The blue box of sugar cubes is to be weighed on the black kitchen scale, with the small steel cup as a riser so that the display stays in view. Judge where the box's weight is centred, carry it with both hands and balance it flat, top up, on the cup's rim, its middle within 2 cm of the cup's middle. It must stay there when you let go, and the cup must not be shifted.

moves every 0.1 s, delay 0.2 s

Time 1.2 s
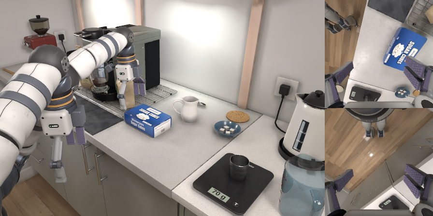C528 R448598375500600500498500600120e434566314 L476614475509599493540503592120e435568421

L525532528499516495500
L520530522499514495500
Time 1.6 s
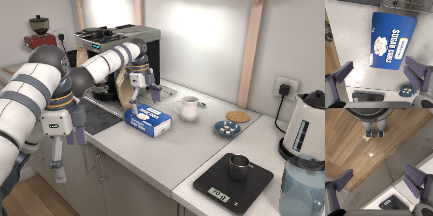C528 R448598375500600500498500600120e434566314 L487627488512598488561502579120e439578440

hold
L501502501
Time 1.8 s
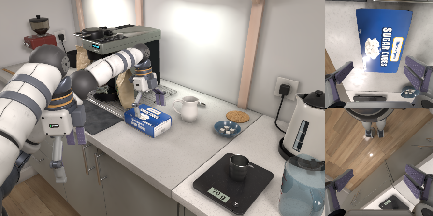C528 R448598375500600500498500600120e434566314 L490632490514598486568501574120e440583445

hold
hold
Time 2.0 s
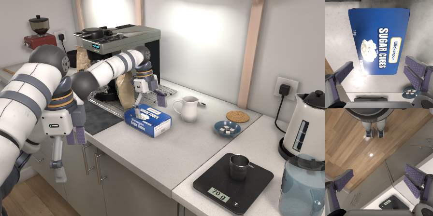C528 R448598375500600500498500600120e434566314 L490633491515598486569500572120e440584447

L501505500
L501513500
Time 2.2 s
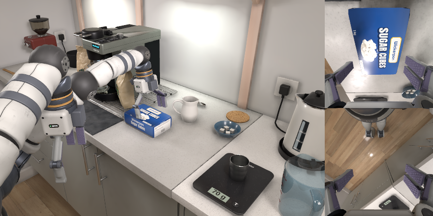C528 R448598375500600500498500600120e434566314 L490633491515598486569500572120e440584447

L500520500e507504495
L500521500
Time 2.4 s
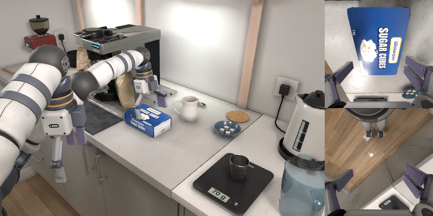C528 R448598375500600500498500600120e434566314 L491635491515598486569500572120e440584446

L500518500
L500514500
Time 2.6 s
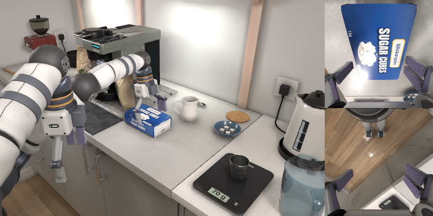C528 R448599375500600500498500600120e434567314 L491639491515598486569500572120e442585445

L500508500
L500504500
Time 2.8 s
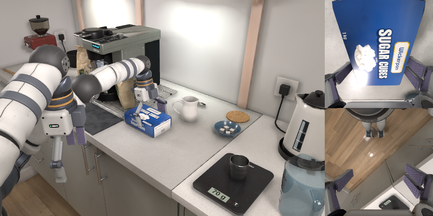C528 R448598375500600500498500600120e434567314 L491643491515598486569500572120e443585444

hold
L500500500500500500487
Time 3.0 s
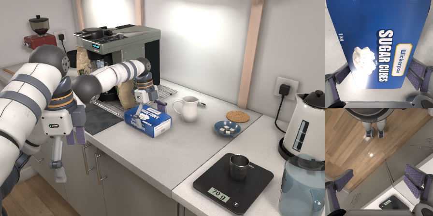C528 R448598375500600500498500600120e434567314 L491644491515598486569500572120e443586444

hold
hold
hold
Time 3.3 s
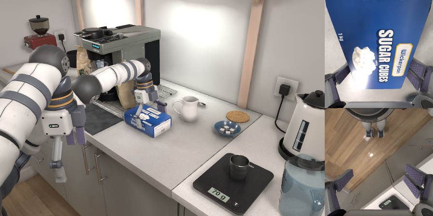C528 R448598375500600500498500600120e434567314 L491644491515598486569500572120e443586444

hold
hold
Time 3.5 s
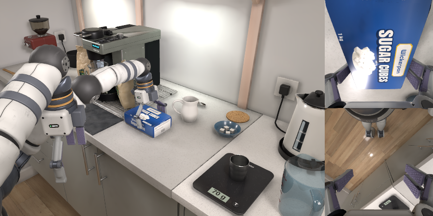C528 R448598375500600500498500600120e434567314 L491644491515598486569500572112e443586444

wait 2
L501500491500503500500
L502500481500506500500
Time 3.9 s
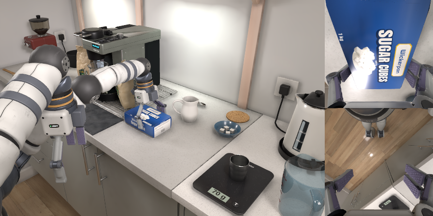C528 R448598375500600500498500600120e434567314 L491644491515598486569500572111e443586444

L505499470499509500500
L506499462500511500500
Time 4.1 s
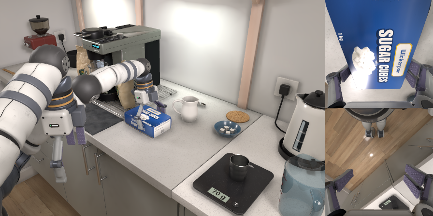C528 R448598375500600500498500600120e434567314 L491644489515598486571500571111e443585443

L507498456500513500500e504489468
L507498453500515501500e503491465
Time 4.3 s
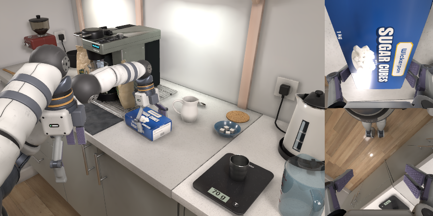C528 R448598375500600500498500600120e434567314 L492645483514598484575500566111e443583439

L507498453500515501507e502492469
L506498453499515501500e500493471
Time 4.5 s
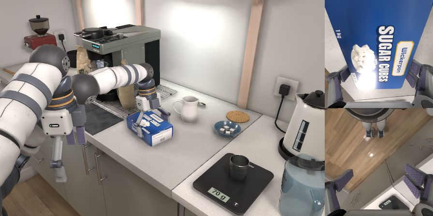C528 R448599375500600500498500600120e434567314 L493645474513598484581499558111e444580432

L505498456499514500506
L505498461500513500500
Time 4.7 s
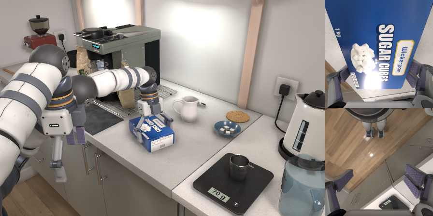C528 R448598375500600500498500600120e434566314 L494645464510598482587500549111e444579426

L505497468500510500500
L504498477499507500510
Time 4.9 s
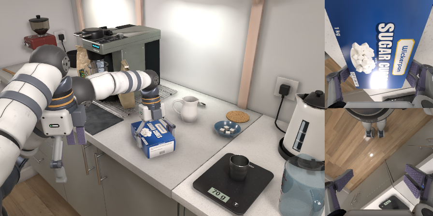C528 R448598375500600500498500600120e434567314 L495645456509598481592500540111e444578420

L502498487499504500500
L500498495500502500500
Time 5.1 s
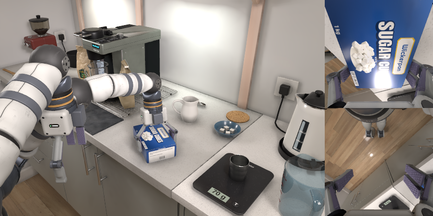C528 R448598375500600500498500600120e434567314 L496645449507598481594500534111e443577416

hold
hold
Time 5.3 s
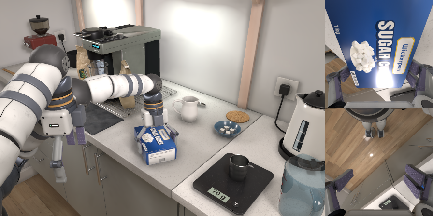C528 R448598375500600500498500600120e434567314 L496645447506598480595500532111e443576414

hold
hold
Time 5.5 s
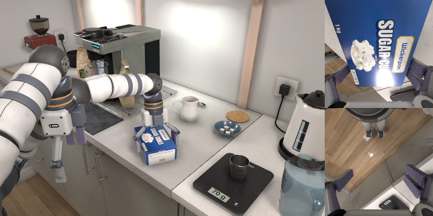C528 R448598375500600500498500600120e434567314 L496644447506598481595500531120e443576414

hold
hold
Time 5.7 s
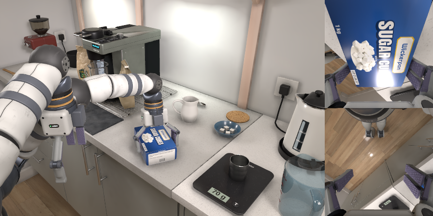C528 R448599375500600500498500600120e434567314 L496644447506598480595500531120e443576414

R503501504501499497460 L500492500
R506502508503498494460 L500484500
R507503511504497492460 L500476500500499499500e496495500
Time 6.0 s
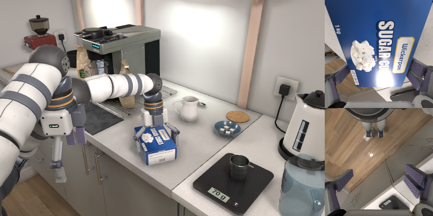C528 R448598375500600500498500600120e434567314 L496644447506598480595500531120e443576414

R509504512504496491460 L499474501499498499500e495495501
R511505514505496490460 L497475504497494497500e492491504
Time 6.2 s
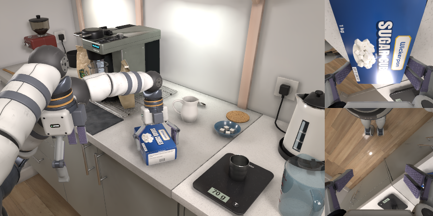C528 R450599377504600502496498600118e434566314 L496641447506598480595500531120e442575414

R513506517505495490460 L494479509495490495500e488488507
R514507518505495489460e505504501 L490483514494487493500e486487508
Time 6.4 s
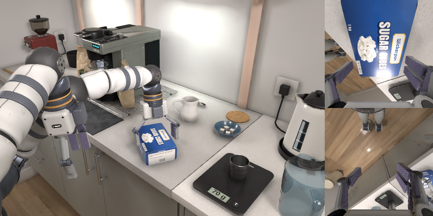C528 R451600379510599505493496600079e434566314 L496636447508598480595499533120e441574414

R516509519506495488460e510508501 L488488516493487493460e488490506
R517509521507495487462e512510500 L487491518493486493460e491493504
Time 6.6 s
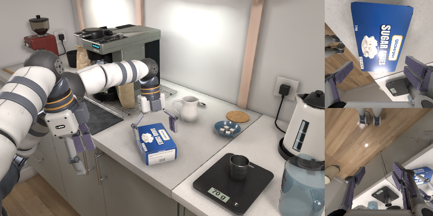C528 R454601382517598509490493599060e434566314 L495631449513597478592497539120e439572416

R517510521507494487500e513511501 L487494518493486493460e494495503
R518512522507494486500e511509500 L487495518493485492500e496496502
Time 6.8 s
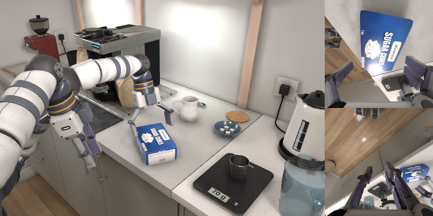C528 R457603386525596513485491598025e436568315 L493628452520595474587495548120e436569417

R519512522507494486500e507506500 L488496517493485492500e498498501
R519513522507494486500e506505499 L488497517493485493460e501501501
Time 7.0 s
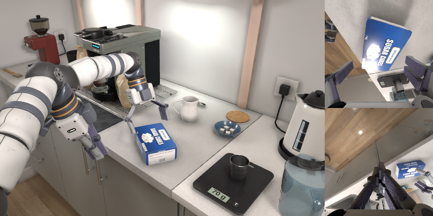C528 R461605391534592518480488597000e438570315 L490627456528592472581493558120e435568418

R520514522507494486500e506506499 L488499517493484493460e504504501
R520514522508494485500e506506500 L489499516493484492460e506505500
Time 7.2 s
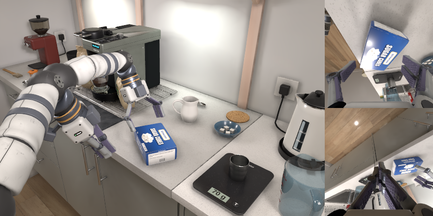C528 R465607395542588524475486596000e440571316 L487626460537588471574491567100e434567418

R520515521508494485500 L489500515492484492460e508507501
R519515520507494486500 L490499515492484492460e509508502
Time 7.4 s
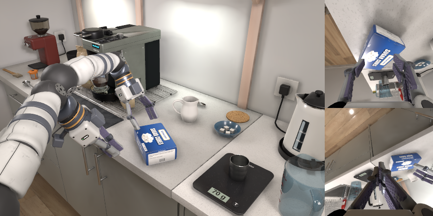C528 R470610400549582530470484594000e441572316 L485625464545585471565491575065e434568418

R519516520507494486500 L490500515493484492500e507506504
R519515519507494486500 L491501514493485492500e507507504
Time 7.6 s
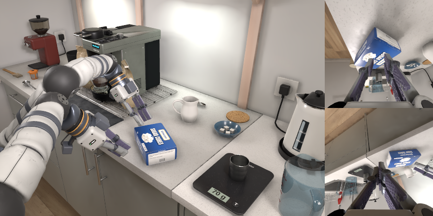C528 R474613404556574536464483592000e442574316 L482625467553580472555492583025e436569418

R518513518507494486500 L491502514493485492500e504504505
R518515517507494487500 L491503513493484492500e500501505
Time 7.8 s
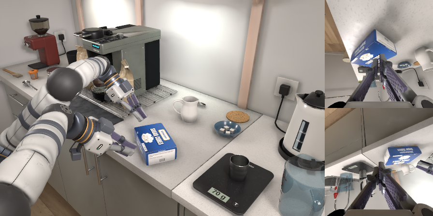C528 R478617409562567542458483589000e444575317 L480625470561575474545494589000e438571419

R517513516506494487500 L492502512493484492500e497498505
R515513514506495488500 L493502511493485493500e501502504
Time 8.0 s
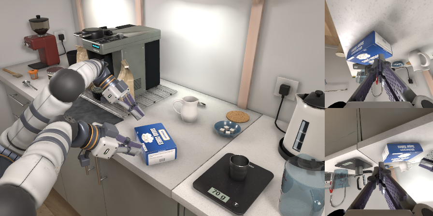C528 R482620412566558547453483587000e445577318 L479626473568570478535497594000e439572420

R514511513506495489500 L493502510493486493500e506506503
R512510512505495490500 L494503509493486493500e504504502
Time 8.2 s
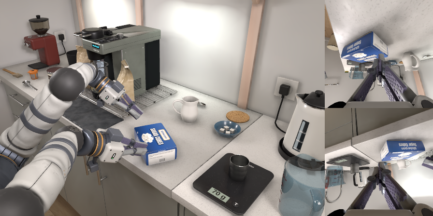C528 R486622416569550552448484584000e447580320 L477626476575564482523500597000e438571421

R511508510505496491500 L495503508493486493500e500500501
R509507508504497492500 L496503506494487493500e498498500
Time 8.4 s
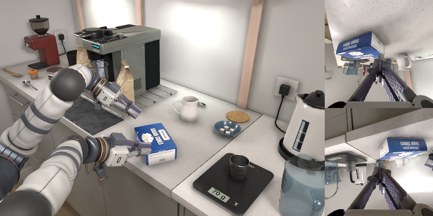C528 R489625419571542557444486581000e449583321 L475626478579559487513504599000e439572421

R507505506504497493500 L497502504495489494500e499498498
R504503503 L499501502497493497500
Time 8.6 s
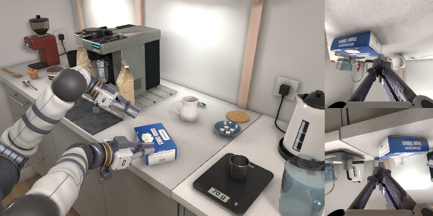C528 R491626421572536560440487579000e451586322 L474627480584554493503509600000e439573422

R501502501501499498500
L500500500
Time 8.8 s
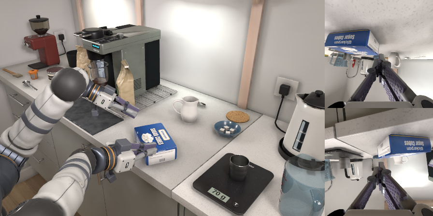C528 R492628422572530562438488577000e452589322 L474627481586550498495513599000e439572421

hold
R501501500 L501501500
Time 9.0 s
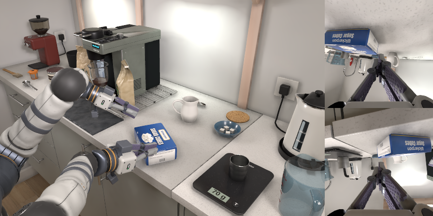C528 R493628422572529563437488577000e453589322 L474627481587550500492514599000e439572421

R504506502 L504506501
R508512504 L509512502
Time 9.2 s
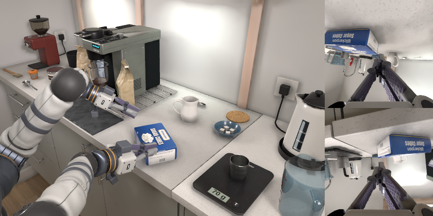C528 R493628423572528563437489577000e453590322 L473627481587550500492514599000e439572421

R513518506 L514518502
R515522507 L517522501
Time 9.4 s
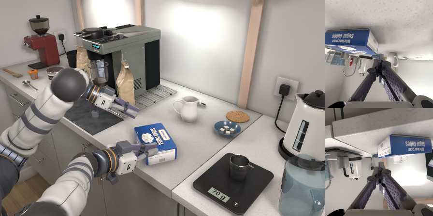C528 R493629423572528563437489577000e453590323 L474628481587550500492514599000e439572421

R513523509 L516523500500500499500
R510521511 L515520498
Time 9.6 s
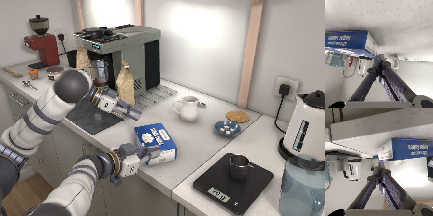C528 R496632424572528563437489577000e454593324 L477632481587550499493514599000e441574422

R506515511 L511514495
R501509510 L508509492e506506492
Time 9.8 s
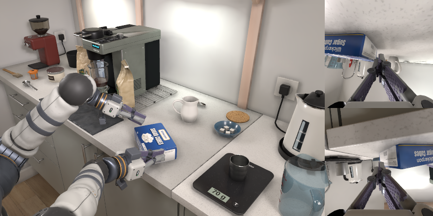C528 R499637426572529563437489577000e455597326 L481637481587550499493514599000e443577423

R498503510 L505504491e505504490
R497501510 L504501490
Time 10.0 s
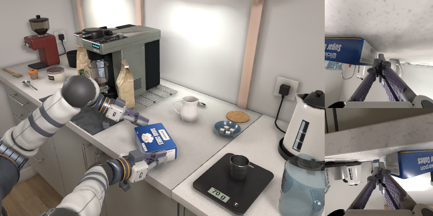C528 R501641428572529563437489577000e456601329 L483640481587549499493514599000e444578423

R497500509 L503499491
R495501509 L504500490
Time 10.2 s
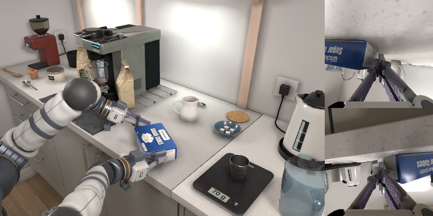C528 R500642430572529563437489577000e455602331 L484641479587549500493514599000e445580421

R495500509 L504500490
R495500509
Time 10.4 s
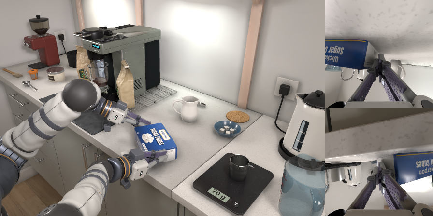C528 R501642431573529562438489578000e455602332 L484641478587549501491513599000e445579420

hold
hold
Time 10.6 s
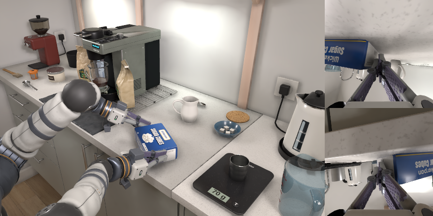C528 R501642431573529562439490578000e454602333 L484641478587549502490513599000e445579419

R495494509 L504494491
R496487508501498501500 L506486490
R498478506 L509478489499504500500
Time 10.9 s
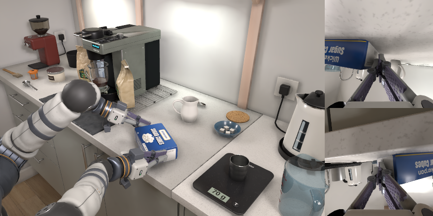C528 R501642431574529561439490578000e454602333 L484641478587549503490513599000e445579419

R499473504501498500500 L511474487499505499500
R503471501501499500500 L516472484499506499500
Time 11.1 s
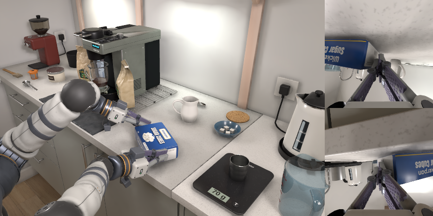C528 R501640431574529561440489579000e454600333 L485639478587550502489513599000e445578417

R507470498502499500500 L522471482499506499500e495496482
R512470494502500500500 L528471478500507499500
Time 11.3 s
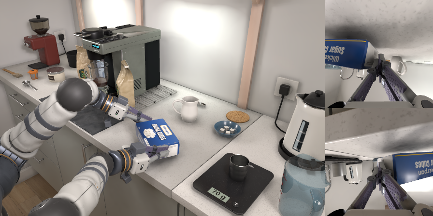C528 R502635430574530560440490579000e453597332 L486634477587550502490514599000e443576415

R517472491502501500500 L533473475500508499500
R520474490502502499500 L538474473499509499500
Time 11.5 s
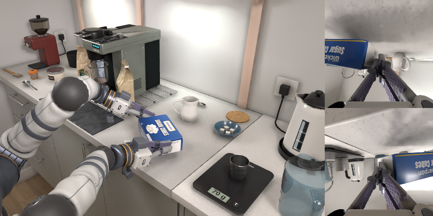C528 R505629428576530558442490581000e452594330 L490628475587550500492514599000e442575412

R523478488502503500500 L541478471499510499500
R525481485502504500500 L545482468499511499500e505506492
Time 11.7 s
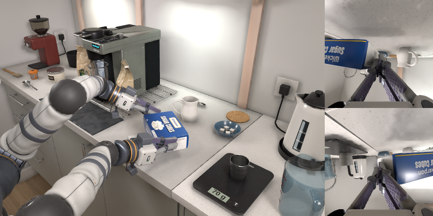C528 R510624424577530556444489582000e452591327 L496623472586550498495513599000e441575408

R527484484502505499500 L547484466499512498500e507508495
R528487484501505499500 L548488466499512498500e508509499
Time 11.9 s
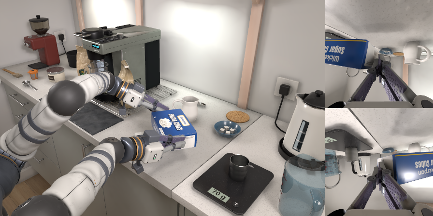C528 R515620420580530553448489585000e452590325 L504619468586551494499514599000e441575406

R527491485501505500500 L547491466500512499500e509511501
R528493485502504500500 L547493465500511499500
